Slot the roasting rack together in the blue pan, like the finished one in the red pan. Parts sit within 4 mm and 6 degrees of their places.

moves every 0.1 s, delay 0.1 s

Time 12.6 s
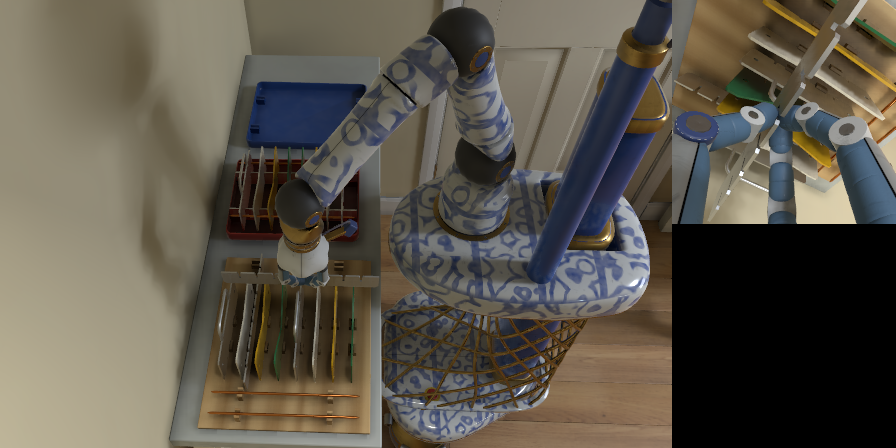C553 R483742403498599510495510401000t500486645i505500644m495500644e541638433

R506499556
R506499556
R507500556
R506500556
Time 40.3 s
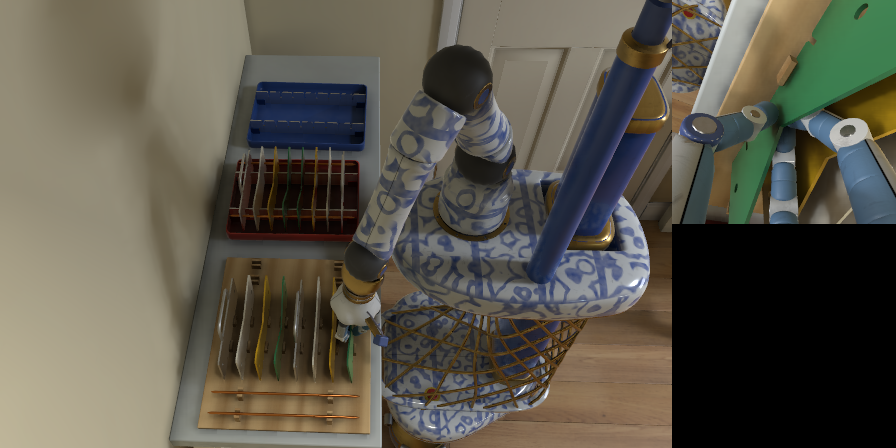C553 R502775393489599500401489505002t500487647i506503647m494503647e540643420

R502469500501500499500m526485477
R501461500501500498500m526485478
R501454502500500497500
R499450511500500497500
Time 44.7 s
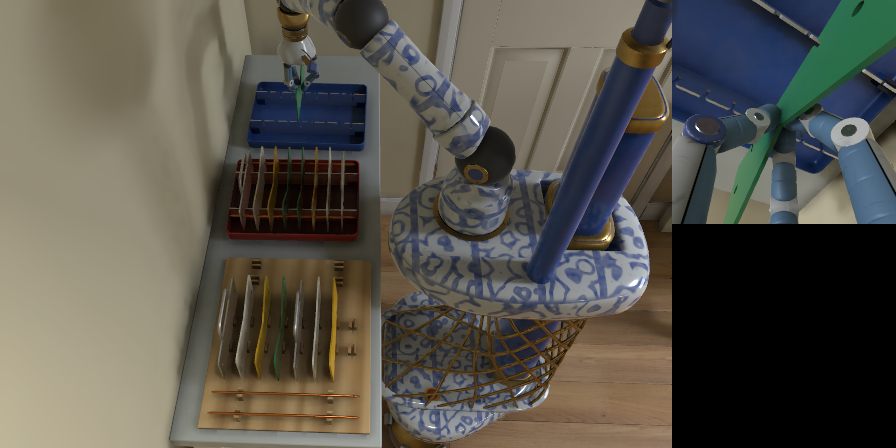C553 R473760552500600497400500508000t500490646i505503646m495503645e508668488

R500521500
R500517500
R500516499
R500516500
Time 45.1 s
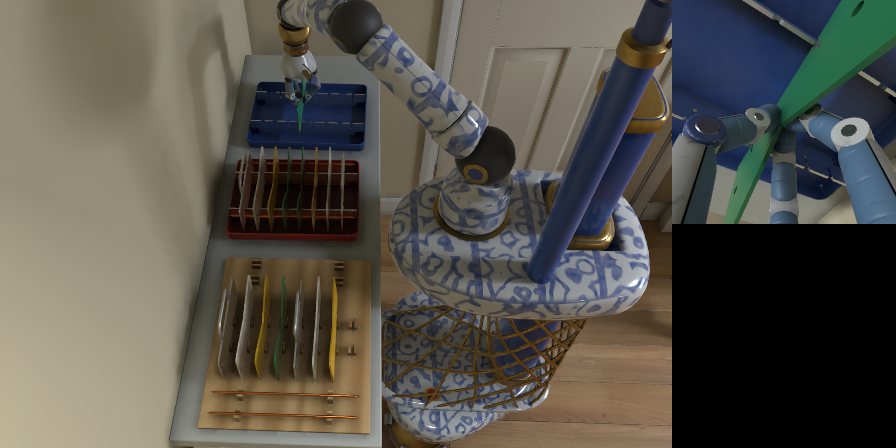C553 R473770552500600497400501508000t500490646i505503646m495503645e506672490

R500515500
R500509500
hold
Rt500522487
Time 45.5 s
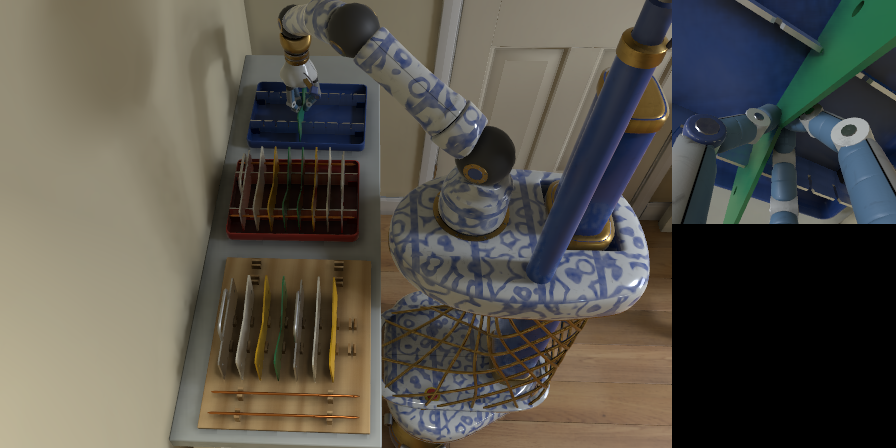C553 R473775552500600497400501508000t500490646i505503646m495503645e505674491

hold
Rt500517491i480489485m520488485
Rt500506497i493496496m507496496
Rt500499500i501500500m499500500
R500501500i501500500m499500500
Rt500499499i501500499m499500499
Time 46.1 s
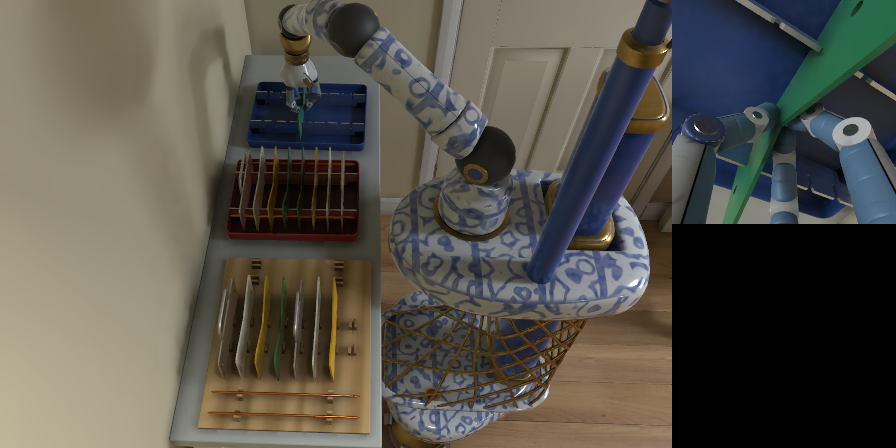C553 R473775552500600497400500508002t500488646i507504646m494504646e505674491

Rt500498499i501501499m499501499
Rt500495500i506503500m494503500
Rt500491500i508505500m491505500
Rt500494501i507504501m492504501
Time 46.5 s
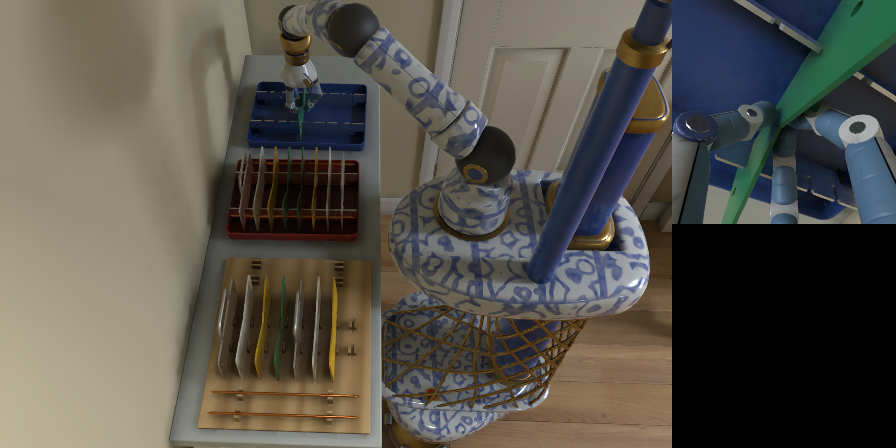C553 R473775552500600497400500508010t500484646i510506646m491506645e505674491

Rt500498501i505503501m494503501
hold
Rt500501500
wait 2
R500489500
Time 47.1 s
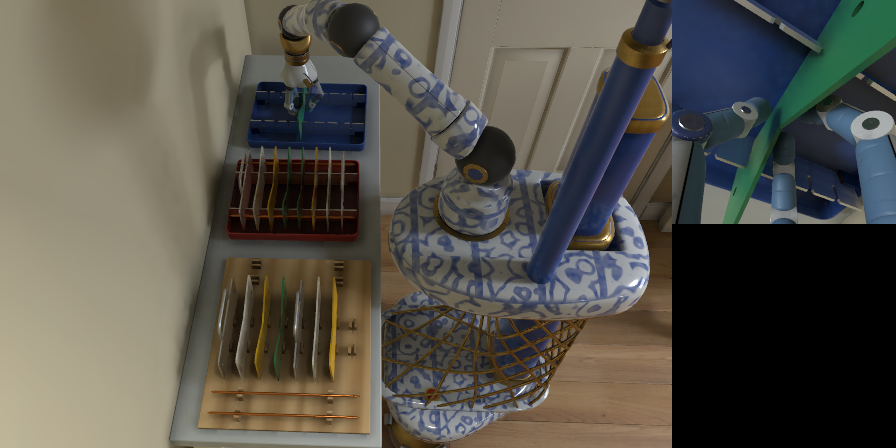C553 R473775552500600497400500508023t500480647i517509647m483510646e505674491

R500477500
R500467499e504486490
R500461498501500500500
R500455493502499500500
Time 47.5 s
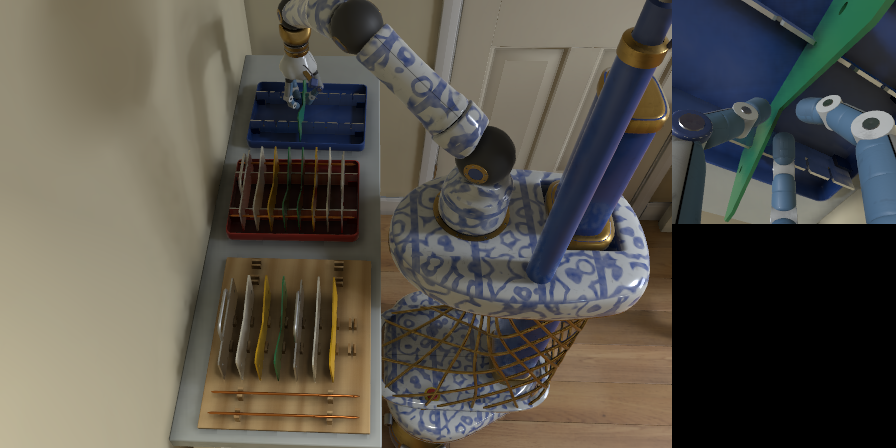C553 R473767552500600497400500508023t500480647i517509647m483510646e507670489

R502452486
R504461471501499500500
R506475457501499501500
R507488448
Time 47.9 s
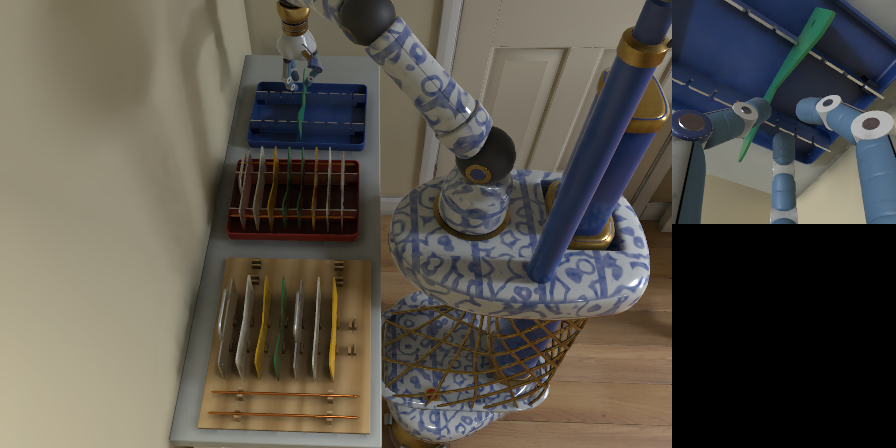C553 R474749546499600499400499507023t500480647i517509647m483510646e512659480

R507495445
R507499445499500500500
R507500445499500501500e522480469
R507500445
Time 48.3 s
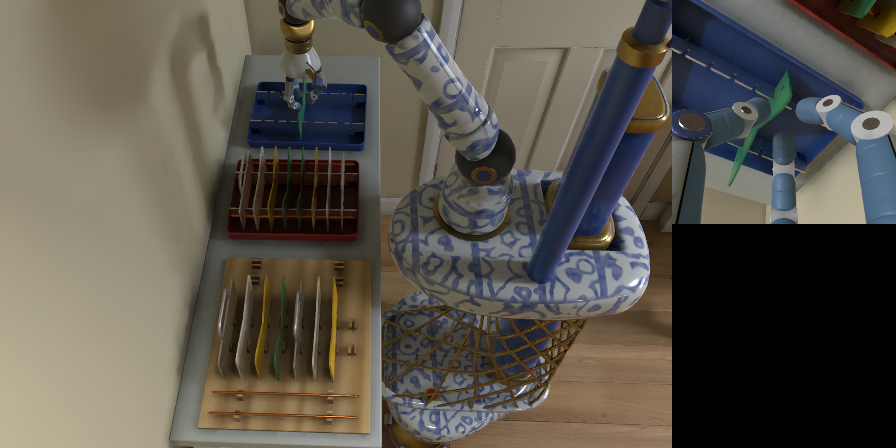C553 R477746523498600500400498506023t500480647i517509647m483510646e521647465

R507500444500500500500
R507500445500500500500
R507499445499500501500
R507499445499500501500
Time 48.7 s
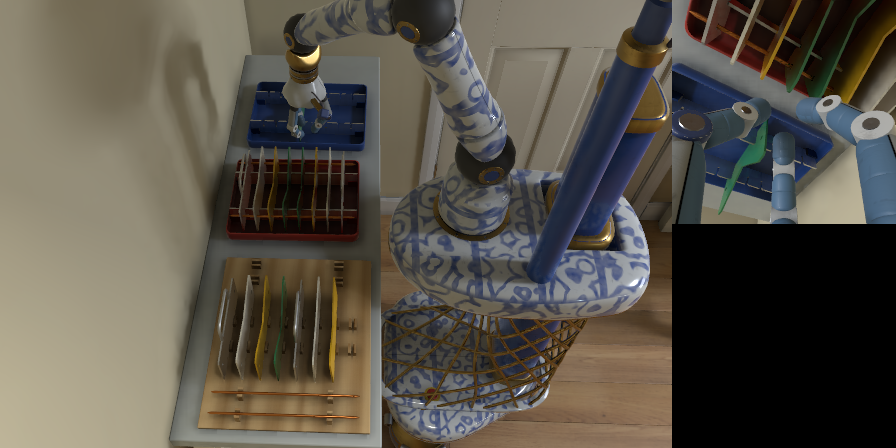C553 R480746500497600501400497506023t500480647i517509647m483510646e532640454

R507500445
R507500444499500501500
R507500444
R507499445
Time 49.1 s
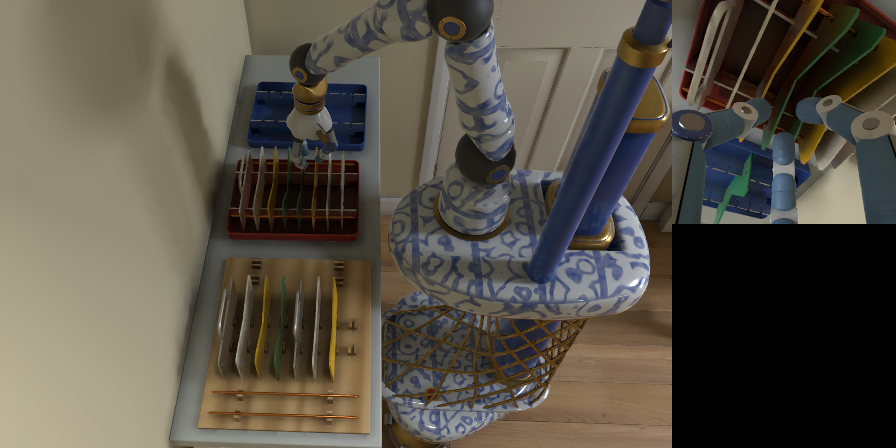C553 R483746477495600500400495506023t500480647i517509647m483510646e545635450

R507499445500499501500
R507500444
R508500444499500501500
R508500444
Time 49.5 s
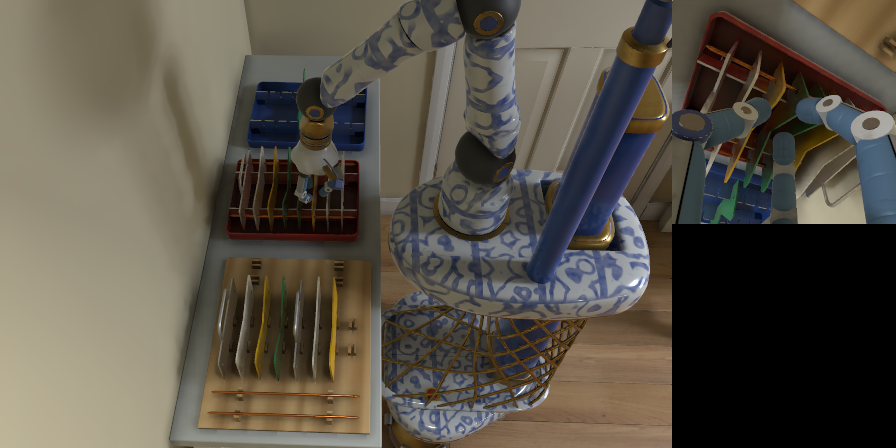C553 R486746454493600501400493505023t500480647i517509647m483510646e553633449

R507500444
R507500444499500501500
R507500445
R508500445
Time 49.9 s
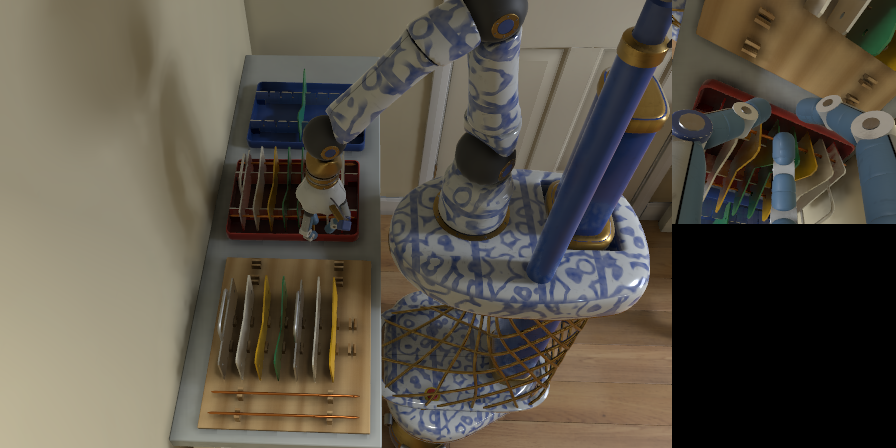C553 R489747431492600502400492505023t500480647i517509647m483510646e554633446

R508501444499499501500
R508503444
R507508447
R505519457
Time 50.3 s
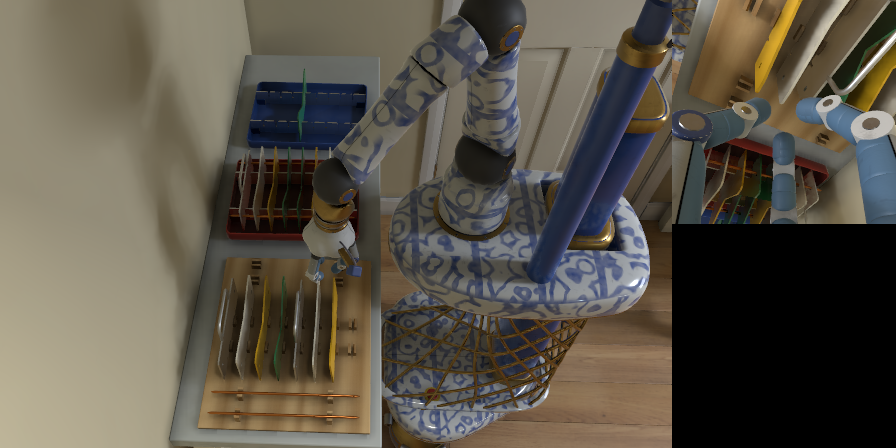C553 R492747408491600502401491504023t500480647i517509647m483510646e552635439

R504529468e488511468
R502530482
R501524493499500501500
R499513499
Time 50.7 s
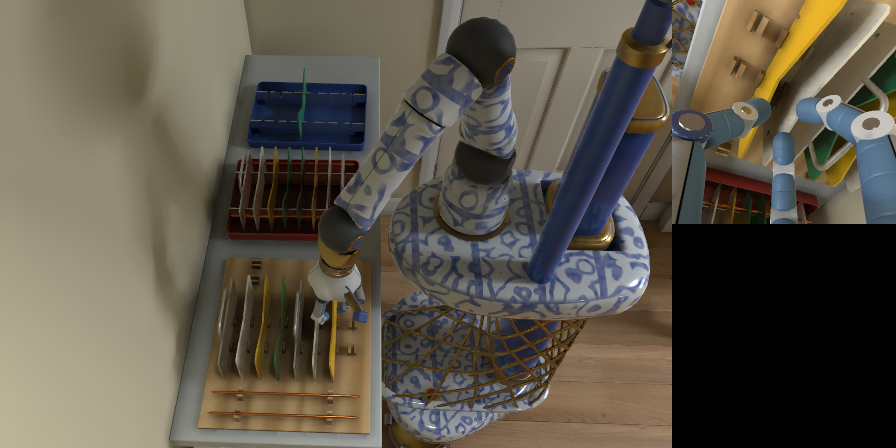C553 R494757393491600502400491504023t500480647i517509647m483510646e547639426

hold
R500500501
hold
R500501501
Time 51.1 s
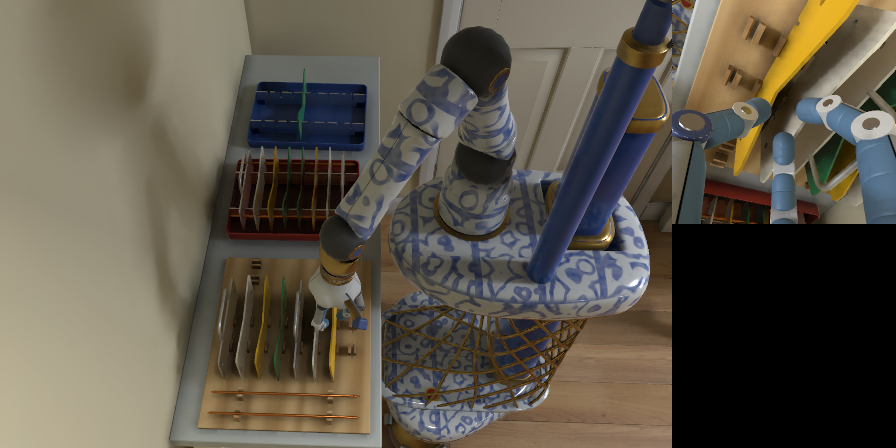C553 R493760393490600501401490504023t500480647i517509647m483510646e546640424

R499509500
R499517500500500499500
R499521500
R499521500
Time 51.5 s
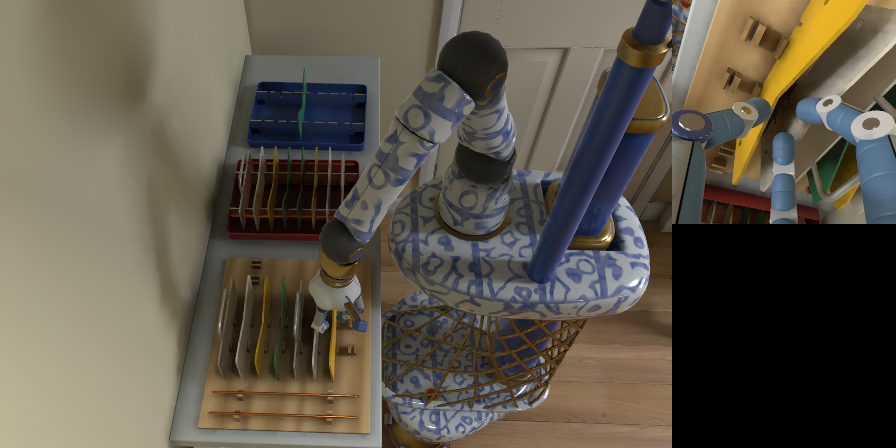C553 R493764393491600501401491504023t500480647i517509647m483510646e544641422

R499519501
R499516500
R500509500
hold
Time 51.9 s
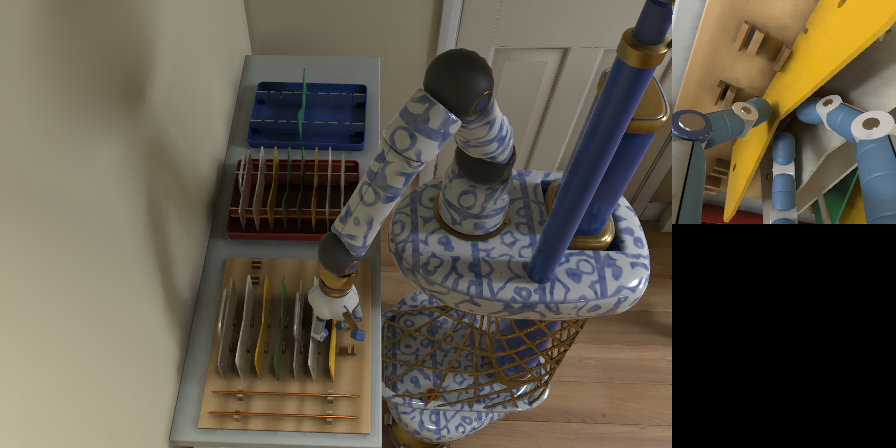C553 R493772393491600501400491504023t500480647i517509647m483510646e539645418

hold
R500500500
Rt500503500i497499500m502499500
Rt500505500i496498500m504498500
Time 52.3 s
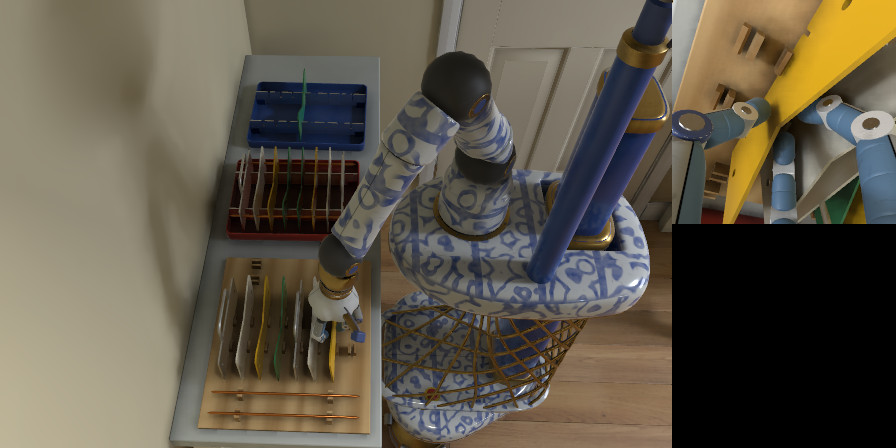C553 R493773393491600501401491504023t500480647i517509647m483510646e539645417

Rt500505500i495497500
Rt500505500i495497500m504498500
Rt500505500i495497500m504498500
Rt500500499i495497500m504498500
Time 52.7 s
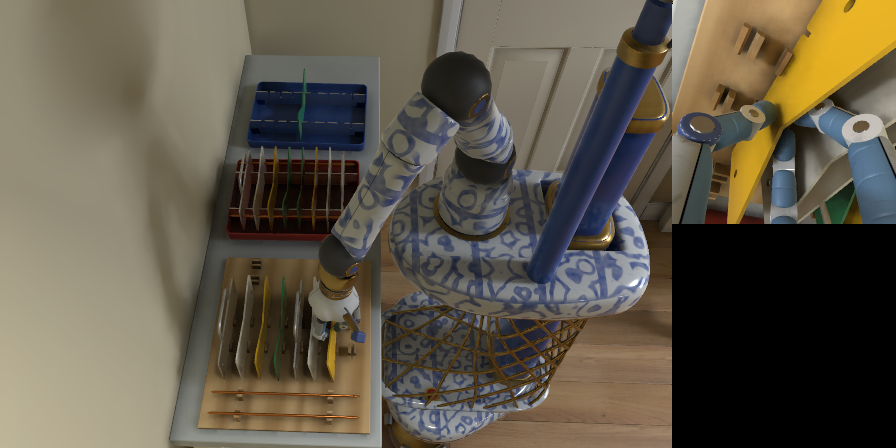C553 R493773393491600501400491504012t500486647i511507647m487507647e539645417

Rt500499499i495497500m504497500
Ri495497500m504497500
Rm504497500
Ri497498499m505497500
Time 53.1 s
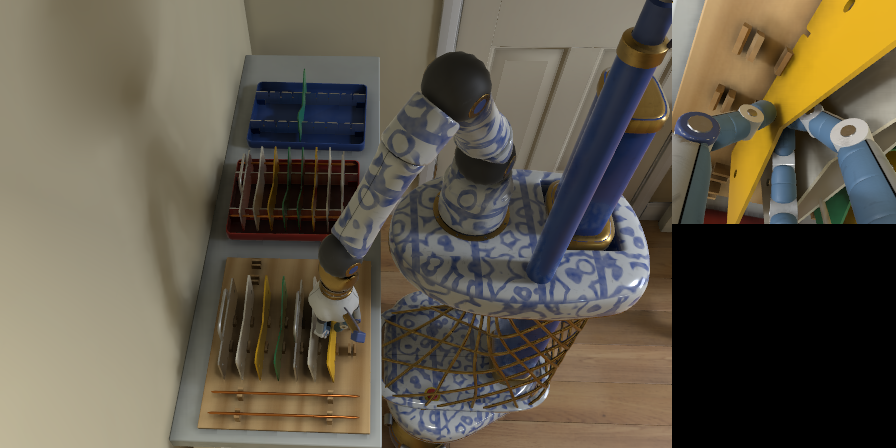C553 R493773393491600501401491504005t500485647i506503647m492504647e539645417

Rt500503499i495497497m504498498
Rt500512494i484492489m514493489
Rt500520489i475486479m523488480
Rt500522487i472485475m527486477
R500498500
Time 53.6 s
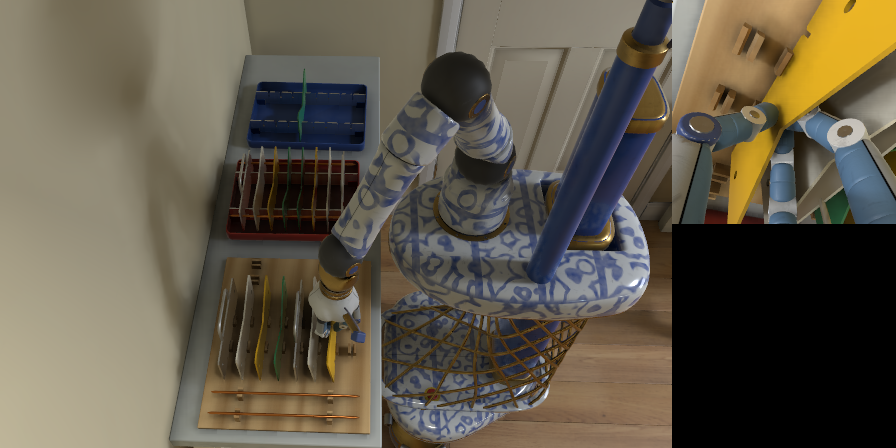C553 R493773393491600501401491504000t500487645i505501646m494502645e539645417

R500489500m526487479
R500480500
R501473500
R502469500i473485477
